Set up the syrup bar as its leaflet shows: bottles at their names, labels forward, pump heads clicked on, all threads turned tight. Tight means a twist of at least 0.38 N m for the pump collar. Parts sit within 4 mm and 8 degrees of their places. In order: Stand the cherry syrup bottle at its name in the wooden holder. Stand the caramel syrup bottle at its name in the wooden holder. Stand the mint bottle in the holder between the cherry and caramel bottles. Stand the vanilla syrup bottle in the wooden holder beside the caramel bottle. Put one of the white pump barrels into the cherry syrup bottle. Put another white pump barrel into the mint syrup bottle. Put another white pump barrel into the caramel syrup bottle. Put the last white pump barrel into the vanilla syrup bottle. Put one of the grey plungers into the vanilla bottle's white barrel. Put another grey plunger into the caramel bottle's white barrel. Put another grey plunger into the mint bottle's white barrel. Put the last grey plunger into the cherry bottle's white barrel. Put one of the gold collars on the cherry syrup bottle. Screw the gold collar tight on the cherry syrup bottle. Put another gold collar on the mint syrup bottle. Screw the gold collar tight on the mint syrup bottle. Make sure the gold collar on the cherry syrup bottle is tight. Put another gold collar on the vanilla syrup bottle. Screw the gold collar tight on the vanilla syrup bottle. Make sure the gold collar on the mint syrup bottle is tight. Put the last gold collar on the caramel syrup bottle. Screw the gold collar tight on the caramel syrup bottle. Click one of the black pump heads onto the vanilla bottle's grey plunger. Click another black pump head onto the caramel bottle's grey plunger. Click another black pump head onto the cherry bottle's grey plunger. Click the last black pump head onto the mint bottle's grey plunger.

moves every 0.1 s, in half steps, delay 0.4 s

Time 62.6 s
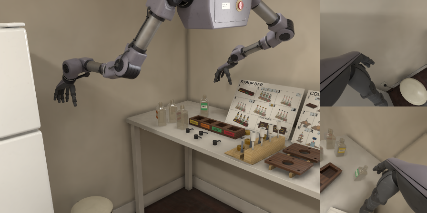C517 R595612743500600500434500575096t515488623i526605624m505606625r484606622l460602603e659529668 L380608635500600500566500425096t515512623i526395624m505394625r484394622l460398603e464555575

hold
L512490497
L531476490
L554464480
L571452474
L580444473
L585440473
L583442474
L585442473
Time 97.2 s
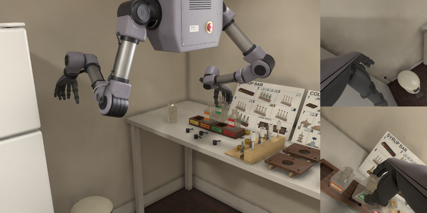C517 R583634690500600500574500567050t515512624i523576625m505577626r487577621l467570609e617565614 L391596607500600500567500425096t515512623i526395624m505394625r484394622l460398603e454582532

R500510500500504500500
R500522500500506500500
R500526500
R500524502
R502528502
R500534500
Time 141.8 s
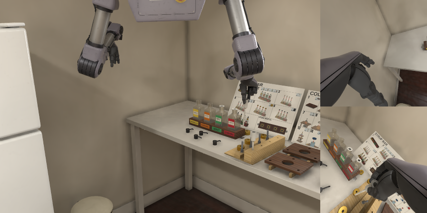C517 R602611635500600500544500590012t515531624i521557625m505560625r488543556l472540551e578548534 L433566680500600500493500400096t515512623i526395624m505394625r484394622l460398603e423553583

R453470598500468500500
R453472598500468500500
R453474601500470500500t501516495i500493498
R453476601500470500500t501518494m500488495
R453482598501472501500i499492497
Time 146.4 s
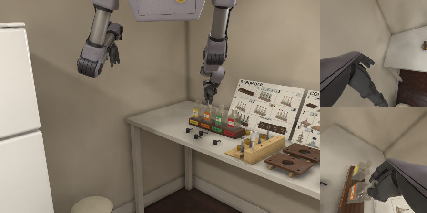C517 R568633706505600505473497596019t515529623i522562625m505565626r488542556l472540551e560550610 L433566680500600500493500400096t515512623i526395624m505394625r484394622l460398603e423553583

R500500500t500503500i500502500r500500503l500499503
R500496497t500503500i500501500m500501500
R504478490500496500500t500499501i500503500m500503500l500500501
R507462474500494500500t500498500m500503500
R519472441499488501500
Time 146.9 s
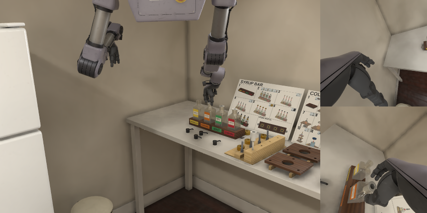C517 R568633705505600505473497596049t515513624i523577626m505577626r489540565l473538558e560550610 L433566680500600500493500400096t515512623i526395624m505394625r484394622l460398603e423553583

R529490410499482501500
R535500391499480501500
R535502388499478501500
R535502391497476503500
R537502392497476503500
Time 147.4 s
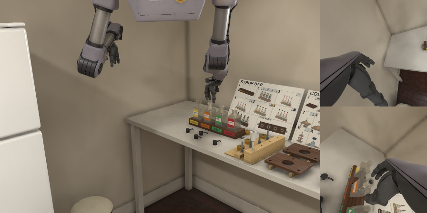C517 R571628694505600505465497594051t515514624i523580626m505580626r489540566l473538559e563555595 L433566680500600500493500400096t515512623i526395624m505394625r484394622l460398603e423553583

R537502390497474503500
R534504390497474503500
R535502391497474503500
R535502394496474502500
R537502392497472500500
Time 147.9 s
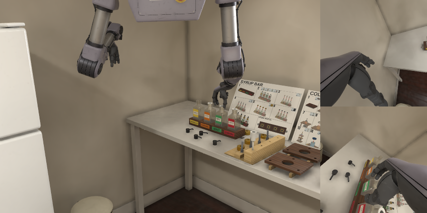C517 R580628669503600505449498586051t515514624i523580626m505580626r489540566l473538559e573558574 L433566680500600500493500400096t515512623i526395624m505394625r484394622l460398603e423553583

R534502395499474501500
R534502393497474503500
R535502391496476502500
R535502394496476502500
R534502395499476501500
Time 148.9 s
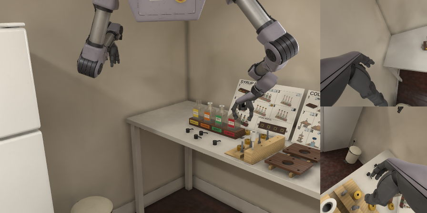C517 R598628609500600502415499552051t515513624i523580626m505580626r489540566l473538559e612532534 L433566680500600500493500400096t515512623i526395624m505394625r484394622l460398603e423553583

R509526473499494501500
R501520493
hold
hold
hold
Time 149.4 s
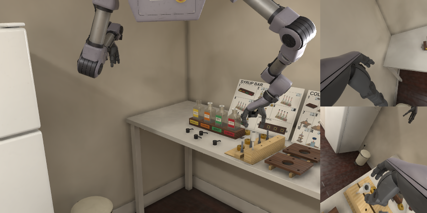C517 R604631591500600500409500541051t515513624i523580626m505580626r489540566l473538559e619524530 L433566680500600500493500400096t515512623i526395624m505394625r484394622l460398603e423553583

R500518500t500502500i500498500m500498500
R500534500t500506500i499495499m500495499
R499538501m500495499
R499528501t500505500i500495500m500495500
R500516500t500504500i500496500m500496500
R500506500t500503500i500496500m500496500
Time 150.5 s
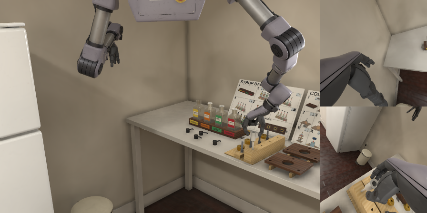C517 R604640591500600500409500541035t515521624i523571625m505572625r489540566l473538559e612531532 L433566680500600500493500400096t515512623i526395624m505394625r484394622l460398603e423553583

Rt500504500i500496500m500496500
Rt500504500i500495500m500496500
Rt500504500m500496500
Rt500504500i500495500m500496500
Rt500499500i500499500m500498500
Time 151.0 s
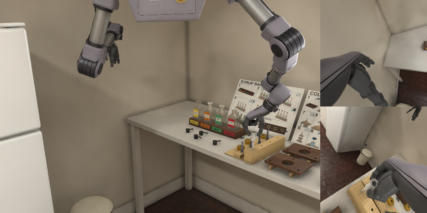C517 R604640591500600500409500541023t515527624i522565625m505565625r489540566l473538559e612531532 L433566680500600500493500400096t515512623i526395624m505394625r484394622l460398603e423553583

Rt501508498i500496499m500497499r500500499
Rt501516495i499493497m500494497r500500497l500500497
Rt502523492i499490496m500491495
Rt502520493r500500497
R500496500t502520493i499489496m500490496r500500497l500500498
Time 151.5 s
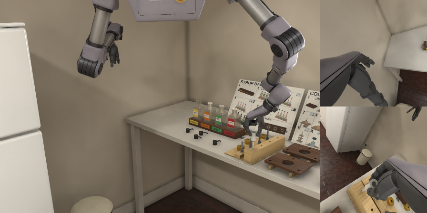C517 R604640591500600500409500541017t515529625i522560626m505561625r489540566l473538559e612531532 L433566680500600500493500400096t515512623i526395624m505394625r484394622l460398603e423553583

R500478500l500500498
R501456499r500500497l500500498
R503434500
R502424507500504500500r500501497l500501498
R501430537500518500500
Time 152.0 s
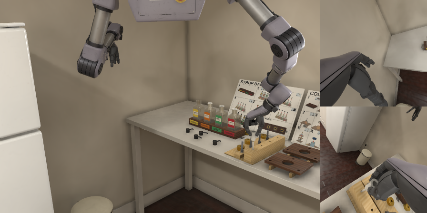C517 R604640591500600500409500541013t515532624i522560625m505561625r489540562l473538556e612531532 L433566680500600500493500400096t515512623i526395624m505394625r484394622l460398603e423553583

R503448571500534500500
R502466595500546500500t503519493r500501499l500501498
R504474605500550500500
R506478606501550501500
R506480606501548499500t503519494r500501499l500501499
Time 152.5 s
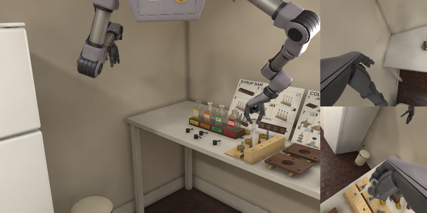C517 R604624594500600500411500546013t514533624i522560625m505561625r488541558l473539553e625516530 L434566680500600500493500400096t515512623i526395624m505394625r484394622l460398603e423553583

R503484588501538499500
R501488564501524499500
R501494534501512499500
hold
hold
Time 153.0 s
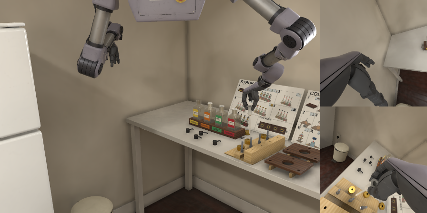C517 R606616620500600499438500579012t515533624i522560625m505561625r488542557l472540551e620525534 L433566680500600500493500400096t515512623i526395624m505394625r484394622l460398603e423553583

hold
hold
R500510500e500510500 L500510500e500510500
R500526500e500524500 L500524500e500524500
R500540500e499540501 L500540500e501538499
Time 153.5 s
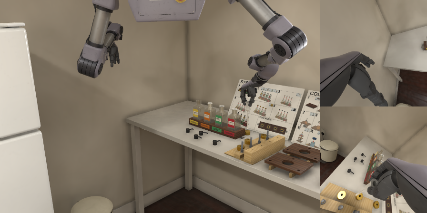C517 R606615629500600500448500585012t515533624i522560625m505560625r488542556l472540550e616531536 L433566680500600500493500400096t515512623i526395624m505394625r484394622l460398603e423553583

R501550501e494548503 L500550500e504544496
R501554501e493550502 L500554500e504546496
R500546500e497544500 L500546500e501544499
R499542499e501542499 L500542500e500542500
R500540500e501540499 L500542500e500542500
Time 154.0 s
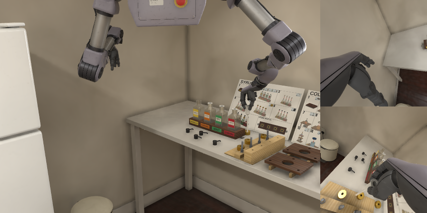C517 R606621629500600500447500585012t515533624i522560625m505560625r488542556l472540550e615536536 L433572680500600500493500400096t515512623i526395624m505394625r484394622l460398603e423557583

R500534500e506536500 L500536500e497542503
R500520500e511524497 L500520500e495532506
hold
L500500500
hold
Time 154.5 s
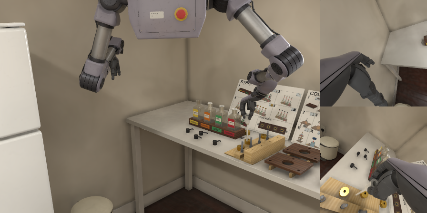C517 R606634629500600500448500585012t515533624i522560625m505560625r488542556l472540550e615550537 L433586680500600500493500400096t515512623i526395624m505394625r484394622l460398603e424571582

hold
R499500504
R487488523
R474476546
R460464569
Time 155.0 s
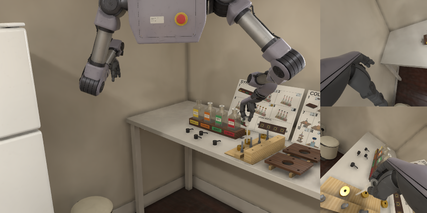C517 R606635629500600500448500585012t515533624i522560625m505560625r488542556l472540550e616551536 L433586680500600500493500400096t515512623i526395624m505394625r484394622l460398603e423573583

R454456585
R451450591
R448450591
R450452590500502500500
R448450591
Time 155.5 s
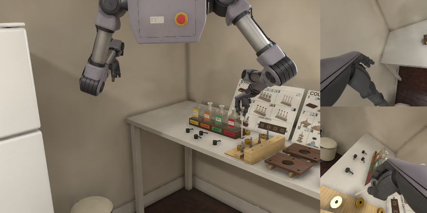C517 R598628642500600500448500585012t515533624i522560625m505560625r488542556l472540550e608560544 L433586680500600500493500400096t515512623i526395624m505394625r484394622l460398603e423573583

R450452590
R450452590
R450452590
R450450590t501519493m500489495
R448450591
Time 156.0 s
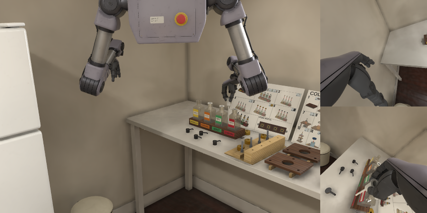C517 R585615666500600500448500586012t515533624i522560625m505560625r488543556l472540550e589575567 L433586680500600500493500400096t515512623i526395624m505394625r484394622l460398603e423573583

R448452594
R448458594
R448464594
R446474597
R446484594
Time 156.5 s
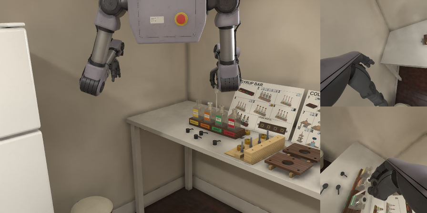C517 R572602689500600500448500586012t514533624i522560625m505560625r488543556l472540550e569575595 L433586680500600500493500400096t515512623i526395624m505394625r484394622l460398603e423573583

R450492587
R456500577
R471514555501502499500
R487524526
R496522507
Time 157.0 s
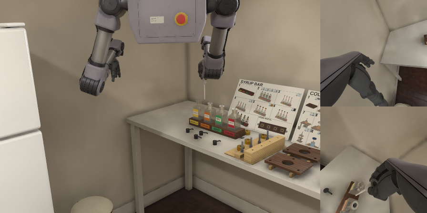C517 R559596712500600499448500585012t514533624i522560625m505560625r488543556l472540550e558567615 L433586680500600500493500400096t515512623i526395624m505394625r484394622l460398603e423573583

hold
hold
hold
hold
hold
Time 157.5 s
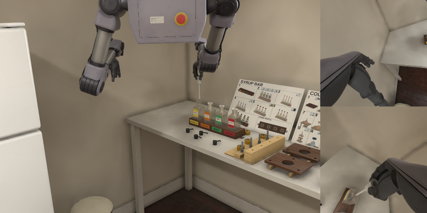C517 R554599722500600500449500586012t514533624i522560625m505560625r488543556l472540550e554560624 L433586680500600500493500400096t515512623i526395624m505394625r484394622l460398603e423573583

R499516501504500501500
R497534503509500502500t503519494
R497554500
R500570500
R500580500
R500582500
R500570500
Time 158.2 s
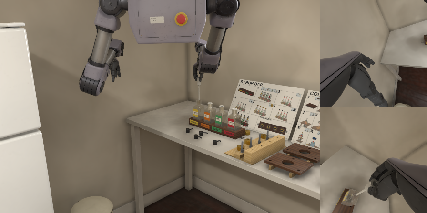C517 R553604722499600503449497586012t515533624i522560625m505560625r488542556l472540550e555562622 L433586680500600500493500400096t515512623i526395624m505394625r484394622l460398603e423573583

R500554500
R501536501
R500528500
R500522500
R499524499
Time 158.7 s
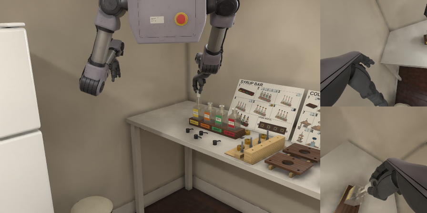C517 R553622722499600503449497586013t515532624i522560625m505560625r488542556l472540550e556562623 L433586680500600500493500400096t515512623i526395624m505394625r484394622l460398603e423573583

R500524500
R500522500
R500514500
hold
hold
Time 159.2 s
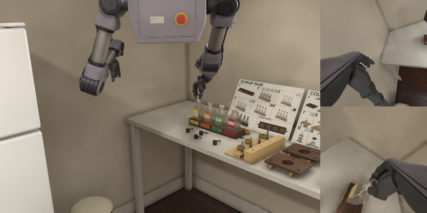C517 R553631722499600504449497586012t515532624i522560625m505560625r488542556l472540550e557560625 L433586680500600500493500400096t515512623i526395624m505394625r484394622l460398603e423573583

R500508497t502515495i499492497m500492496
Rt501505499i500497499m500497499
R500510497t500499500i500501500m500501500
hold
Rt500499500i500501500m500501500
Ri500501500m500502500
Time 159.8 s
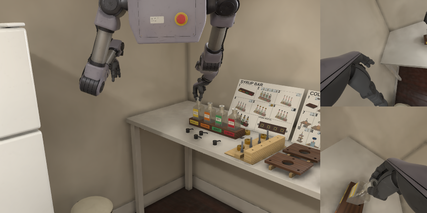C517 R553633723499600504449496586013t515532624i522560625m505560625r488542556l472540550e558560626 L433586680500600500493500400096t515512623i526395624m505394625r484394622l460398603e423573583

Rt499497500i500503500m500504500
Rt499492500i501507500m500509500r500499503l500499502
R498508496t499487500i501510500m500511500r500499505l501498505
Rt499482501i501512500m500511501r500499505l501498506
Rt500482501i501509501m500508501r500499506l500498505
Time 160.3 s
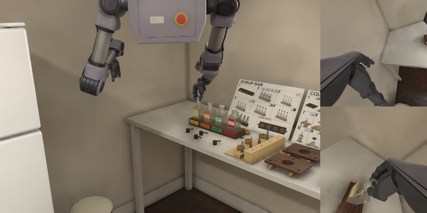C517 R554633723500600504449496586016t516531624i522562625m505562624r488542556l472540550e558560626 L433586680500600500493500400096t515512623i526395624m505394625r484394622l460398603e423573583

Rt500494500i501505500r500499505l500499504
Rt500502500i500502500r500499504
R501490496500498500500t500509500i500496500m500496500l500500502
R504468487500494500500i500495500m500495500
R511460467500490500500t500505500m500495500
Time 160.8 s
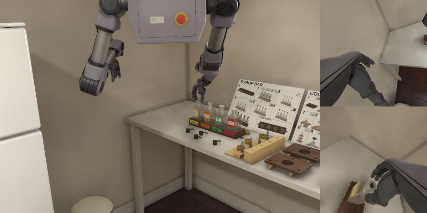C517 R553634722499600504449496586050t515511624i523576626m505577625r489540564l473537558e558560626 L433586680500600500493500400096t515512623i526395624m505394625r484394622l460398603e423573583

R524472433499484501500t500501500i500499500m500499500
R533496405497478500500t501507499i500496499m500497499r500500499l500500499
R538508397497476500500t500501500i500499500m500499500r500500501l500501500
R537514395499474501500t500503500i500498500m500498500r500500501
R537518395499472501500t500499500i500501500m500501500l500500501
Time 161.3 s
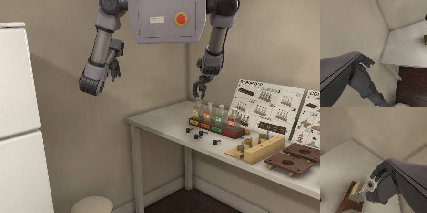C517 R556627715499600504443496582037t515520624i523572625m505572625r489540566l473537560e559566617 L433586680500600500493500400096t515512623i526395624m505394625r484394622l460398603e423573583

R536520397497470500500i500501500m500501500
R537520395497470500500t500499500
R538518397497470500500
R538520397497468500500
R538520397497468500500
